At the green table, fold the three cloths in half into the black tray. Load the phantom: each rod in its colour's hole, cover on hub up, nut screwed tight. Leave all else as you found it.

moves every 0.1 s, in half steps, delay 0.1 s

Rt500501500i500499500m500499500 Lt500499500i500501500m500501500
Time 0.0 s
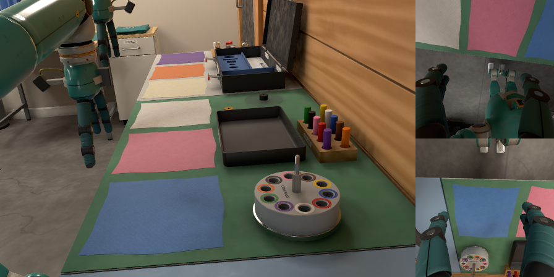C524 R444566403501600500489500599126t500425646i512574647m488574647e433521331 L434544486499600500511500401126t500575645i512426647m488426647e388513540

R502502498500496500500t500509500i500491500m500491500 L503502497500496500500t500491500i500509500m500509500
R505504495500492500500t500512500i500488500m500488500 L506508489500492500500t500488500i500512500m500512500
R508506492500486500500t500511500i500489500m500489500 L513514480500486500500t500489500i500511500m500511500e521504490
R513508488500480500500t500508499i500490499m500490499 L517518471500480500500t500491500i500511500m500511500e527506488
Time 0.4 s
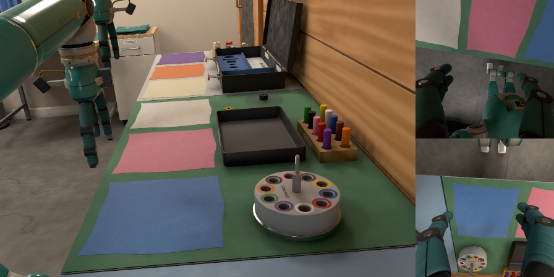C524 R445567402501600500483500599109t500436646i512562647m488562647e433522330 L435546484499600500517500401110t500564646i512437647m488437647e390513539

R515512487500474500500t500507500i500489500m500489500 L522522466500474500500t500493500i500511500m500511500
R516514485500472500500t500506500i500489500m500489500 L523526462500472500500t500494500i500511500m500511500
R516514483500470500500t500506500i500488500m500488500 L525528460500470500500t500494500i500511500m500511500
R518512483500470500500t500507500i500489500m500489500 L525526460500470500500t500494500i500511500m500511500
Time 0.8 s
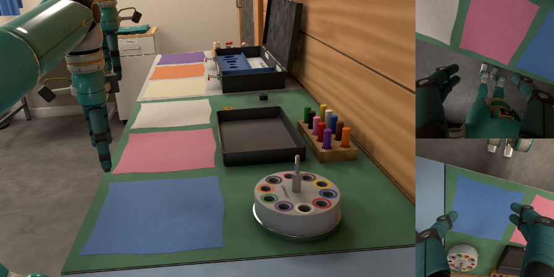C524 R449570398501600500463500593090t500444646i512550647m488550647e433526328 L440552476499600500537501407090t500556646i512449647m488449647e397512534

R518512485500470500500t500507500i500489500m500489500 L525526460500470500500t500493500i500511500m500511500
R518514485500470500500t500508500i500495500m500495500 L523526460498470498500t500492500i500509500m500509500
R518514485500470500500t500509500i500495500m500495500 L523526460498470498500t500491500i500505500m500505500
R516514485500470500500t500509500i500497500m500497500 L525528462500470500500t500491500i500503500m500503500
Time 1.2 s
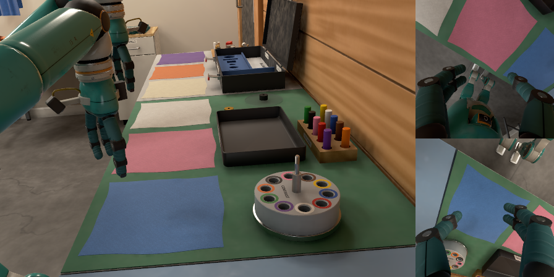C524 R452572395501600500445500583074t500451646i512541647m488541647e433528326 L444557468500600500555500417072t500549646i512460647m488460647e401512529

R516514483500470500500t500499500i500499500m500499500e495508487 L525528460500470500500t500491500e524492466
R518514483500470500500t500506499i500492499m500492499e493506484 L523526460500470500500t500496499i500508499m500508499
R518512483502470498500t500503500i500499500m500499500 L523524460498470500500i500501500m500501500
R518514485500470500500i500499500m500499500 L525528460498470498500t500493499i500506499m500506499
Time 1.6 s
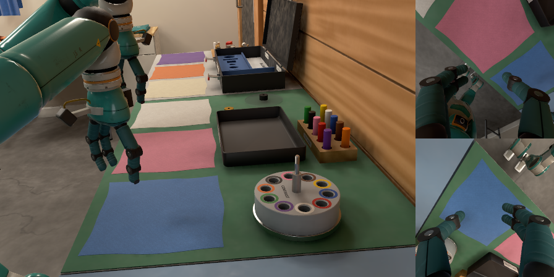C524 R456575391501600501425500566061t500458645i512536646m488536646e432531322 L450563458499600500575501434058t500541645i512465646m488465646e408511520

R518514485500470500500t500505500i500498500m500498500 L525528460500470498500t500499500i500497500m500497500
R516514485500470500500t500502500i500501500m500501500 L525526460500470500500
R516512483500470500500 L525526460500470500500
R518514483500470500500 L525528460500470500500t500501500
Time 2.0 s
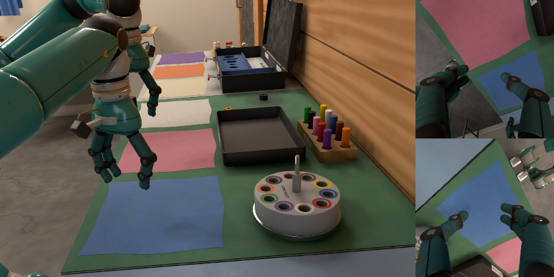C524 R460578388500600500412500547059t500461646i512537647m488537647e432534321 L456570449499600500588501453059t500539645i512463646m488463646e414511512

R518514483500470500500 L525528460500470498500
R518514485500470500500 L525526460498470498500
R516512485500470498500 L523526460498470500500
R515514487500470498500 L523526460500470500500
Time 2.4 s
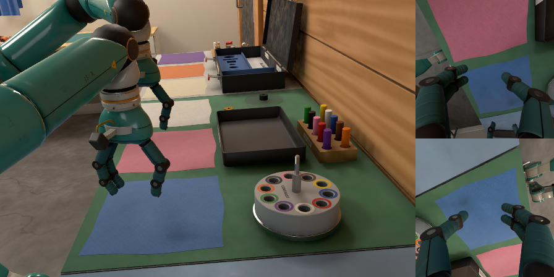C524 R464581384500600500403500525059t500461646i512537647m488537647e432537319 L461576440500600500597500475060t500539645i512462646m488462646e419513503

R513516487500470500500e497504493 L523528462500470500500e516504456
R513516488500470500500e497502495 L522530464500470500500
R513522488500476500500 L520536465500474498500
R513534488500484500500 L516548465498484498500
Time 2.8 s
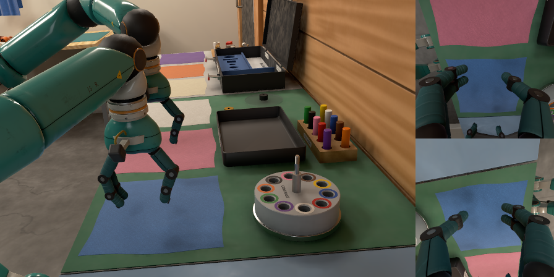C524 R466585382500600500400500505059t500461646i512537647m488537647e431538318 L466582433499600501600501495060t500539645i512462646m488462646e422514495

R510542492500492500500 L511554470498492500500
R503546497500496500500 L507556477
R500542500 L503548484
R500532500 L501536488
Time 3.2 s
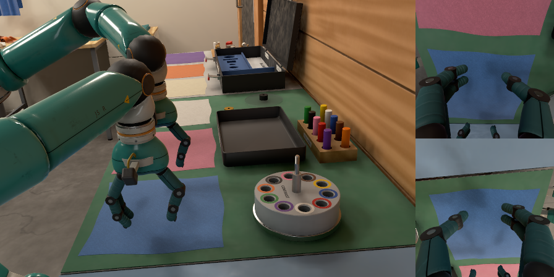C524 R468594380500600500400500499059t500461646i512537647m488537647e431542317 L468593427500600500600500500060t500539645i512462646m488462646e426520489

R500518500 L500522492
hold
L500502500
hold
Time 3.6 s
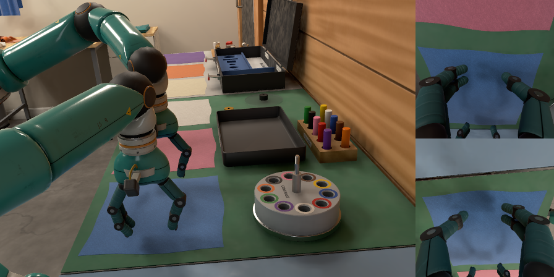C524 R468597380500600500400500499059t500461646i512537647m488537647e432544316 L468597425500600500600500500060t500539645i512462646m488462646e428523487

hold
R500504500 L498502500
R502508500 L496508499
R504512501 L496514499
R504514501 L496514501
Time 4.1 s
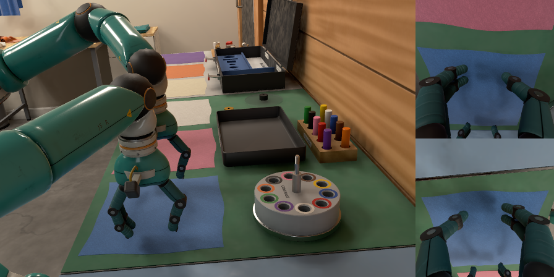C524 R468599381500600500400500499059t500461646i512537647m488537647e432544316 L467599425500600500600500500060t500539645i512462646m488462646e428523488

R502514500 L498512502
R500510500 L500508500
R500506500 L500506500
R500506500 L500506500
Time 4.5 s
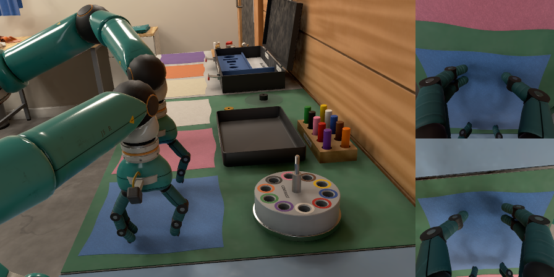C524 R469601381500600500400500499059t500461646i512537647m488537647e432545316 L467601425500600500600500500060t500539645i512462646m488462646e428524488

R500506500 L500506500
R500506500 L500508500
R500508500 L500508500
R500508500 L498506500
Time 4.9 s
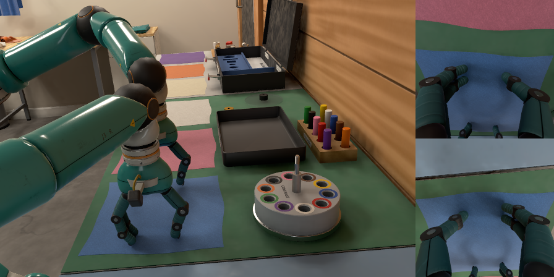C524 R469602381500600500400500499059t500461646i512537646m488537647e432546316 L467603425500600500600500500060t500539645i512462646m488462646e429525488

R500506500 L498506500
R500508500 L500508500
Ri500501500m500501500 L502508500
hold
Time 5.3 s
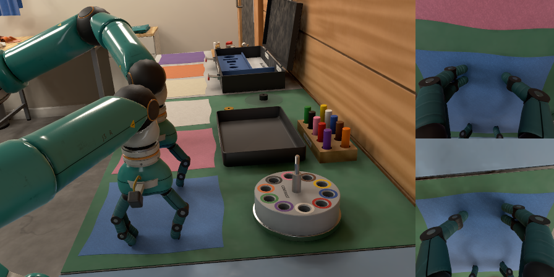C524 R469603381500600500400500499059t500461646i512537646m488537646e432546316 L467603425500600500600500500060t500539645i512462646m488462646e429525488

hold
R500506500i500501501
Li500500501
Rt500499500
L500508500m500500501
Ri500502501m500502501
hold
Li500500501
L502508500500500500500
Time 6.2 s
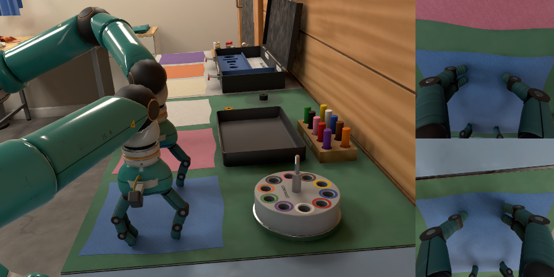C524 R469602381500600500400500499060t500461646i512537647m488538647e432546316 L467603425499600500600501500060t500539645i512462647m488462647e429525488

R500508500500500502500 L502508500500500502500
Rm500502500
R500506500500500502500i500502500 L502506500500500500500
hold
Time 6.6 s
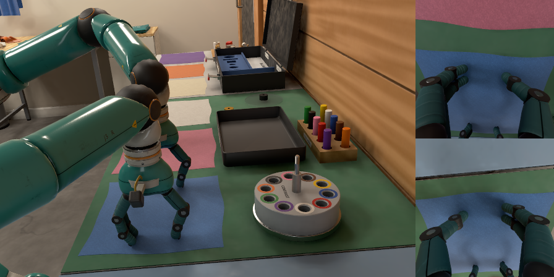C524 R469602381499600500400499499060t500461645i512538647m488538647e432546317 L467603425498600499600502500060t500539645i512462647m488462647e429526487

Ri500502500m500501500
Rt500501500i500501500m500499500 Lt500499500i500501500m500501500
R500508500t500504500i500497500m500497500 L500508500t500496500i500503500m500503500
Rt500512499i500491499m500491499 Lt500490499i500508499m500508499
Rt500519497i500485498m500485498 L502506500t500484497i500512498m500512498
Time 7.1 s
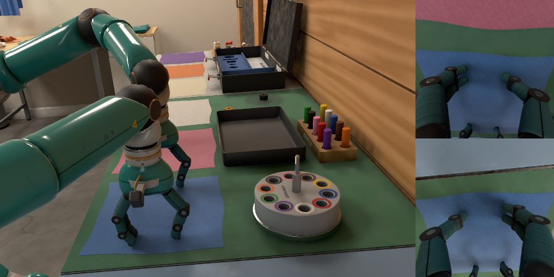C524 R469603381499600500400499499058t500462645i512537647m488537647e432546317 L467603425498600500600502500057t500537645i512463647m488463647e429526487

Rt500520495i500484497m500485497 Lt500485497i500513498m500512498
Rt500518495i500486497m500487497 Lt500484496i500516497m500514497
Rt500508499i500490499m500492499 Lt500493499i500512499m500508499
Rt500501502m500497501 L502506500t500498501i500508500m500504500
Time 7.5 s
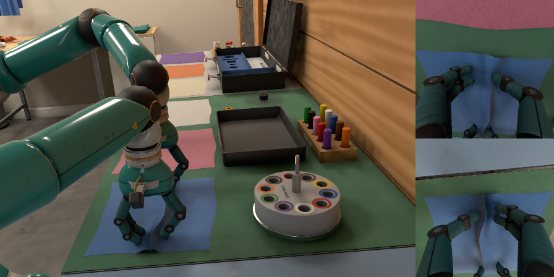C524 R469603381498600500400498499024t500482641i512524644m488523644e432547317 L467604425498600500600502500028t500521642i512474645m488476644e429526487

R500506498t500497503i500497501 Lm500501501
L504506501t500502502i500502501
Rt500497502i500498501m500501501 Lt500502502m500499501
Rt500496502i500499501m500502501 L504508501t500504502i500501501m500498501
Rt500491502i500504501m500506501 Lt500508502i500497501m500495501
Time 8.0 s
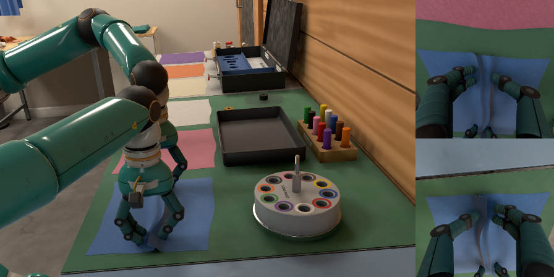C524 R468603381498600500400498499023t500482643i512523645m488521645e432547317 L466604425498600500600502500025t500520644i512476645m488478645e429526487

Rt500486502i500508501m500510501 Lt500512502i500493501m500491501
Rt500485502i500509501m500511501 L504506501t500513502i500492501m500490501
R502508498t500485502i500510501m500511501 Lt500514502i500491501m500490501
Rt500486502i500510501m500509501 Lt500513501i500491501m500491501
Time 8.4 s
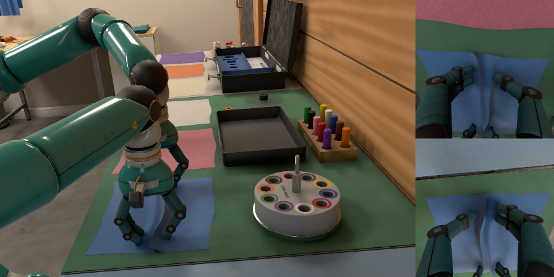C524 R469603381498600500400498499037t500474644i512527646m488529646e432546317 L467603425498600500600502500038t500527644i512472646m488471646e429526487

R500506500t500486502i500509501m500507501 Lt500512501i500492501m500493501
Rt500490502i500505501m500504501 Lt500508501i500496501m500496501
R502508498t500500501i500499500m500499500 Lt500497500i500501500m500501500
R502508498t500509499i500492499m500492499 Lt500486498i500508499m500508499
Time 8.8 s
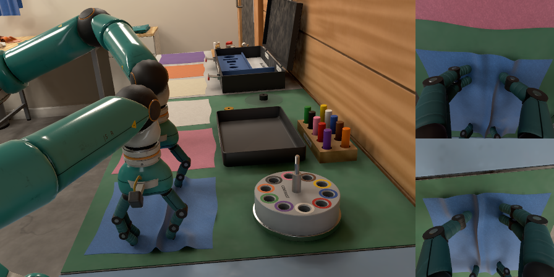C524 R469603381499600500400499499048t500469645i512533646m488533646e432546317 L467603425498600499600502500048t500534645i512469646m488469646e429526487

Rt500517496i500485497m500485497 Lt500477495i500515497m500515497
Rt500522493i500482496m500482496 Lt500474493i500518496m500518496
R498506500t500522493i500483496m500484496 Lt500478492i500519495m500517495
Rt500510498i500489499m500490499 L502506500t500491498i500512498m500510498
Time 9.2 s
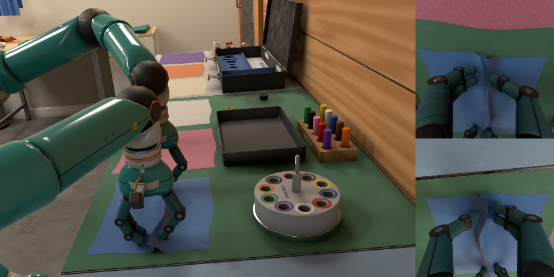C524 R469603381498600500400498499012t500489639i512517643m488517643e432547317 L467604425498600500600502500007t500509639i512484643m488485643e429526487

R500504500t500501502i500496501m500497501 Lt500500502i500504501m500503501
R500504500t500496504i500501502 L500504500t500505505i500500503m500499503
R500508500t500495504i500502502m500502502 Lt500506504i500499502m500498502
Rt500496503i500503502m500503502 Lt500505503i500498502m500497502
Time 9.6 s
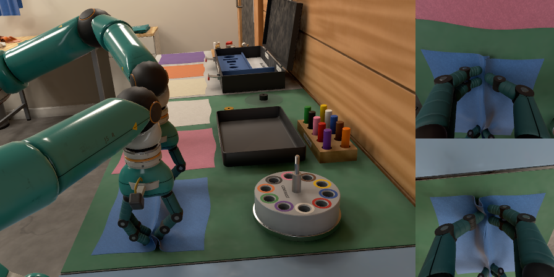C524 R469603381498600500400498499007t500490642i512513643m488513643e432547317 L467604425498600500600502500005t500510642i512488643m488488644e429526487

Rt500495503 Lt500504502m500497502
R500508500i500504503 Lt500505503i500497503m500496503
Rt500494503i500505503m500505503 Lt500506503i500496503m500495503
R500508500t500489503i500508503m500508503 Lt500510503i500492502m500491502
Rt500485503i500512502m500511502 Lt500514503i500488502m500487502
R500508500t500485503i500513502m500512502 L500508500t500515503i500487502m500487502
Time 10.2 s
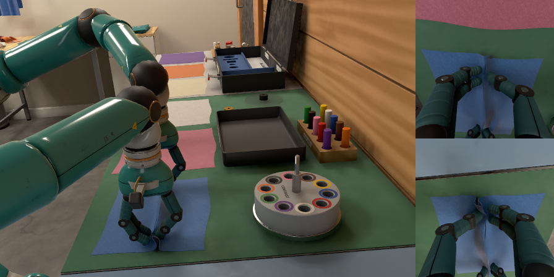C524 R469603381499600500400499499008t500488643i512513644m488514645e432547317 L467604425498600500600502500007t500512643i512487645m488487645e429526487

R500508500t500485503i500514502m500513502 Lt500516503i500486502m500487502
Rt500485503i500512502m500511502 Lt500515502i500487502m500488502
R500508498t500485503i500511502m500510502 L502508500t500515502i500488502m500489502
R500508498t500486503i500509502m500509502 Lt500514502i500490502m500490502
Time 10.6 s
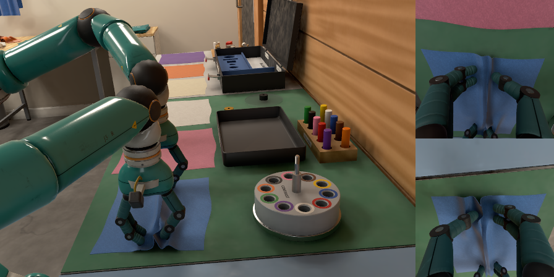C524 R469603381499600500400499499030t500478644i512524646m488524646e432547317 L467604425499600499600501500030t500524644i512476645m488476646e429526487

Rt500487502 L500508502i500491502
Ri500506501 Lt500504501i500496501m500497501
Ri500505501 Lt500492499i500505499m500505499
Rt500502500i500499500m500498500 Lt500482495i500512497m500513497
